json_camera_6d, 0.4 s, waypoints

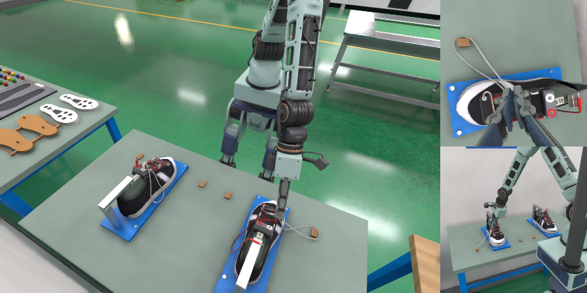R 172 183 614, -4 95 31, -28 29 -91, 4. Base. Camera 698, 2 -71 -71
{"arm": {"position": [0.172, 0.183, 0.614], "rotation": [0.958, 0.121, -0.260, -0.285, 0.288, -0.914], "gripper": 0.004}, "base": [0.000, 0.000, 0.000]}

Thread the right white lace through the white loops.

{"arm": {"position": [0.163, 0.180, 0.613], "rotation": [0.973, -0.036, -0.226, -0.205, 0.302, -0.931], "gripper": 0.000}, "base": [0.000, 0.000, 0.000]}
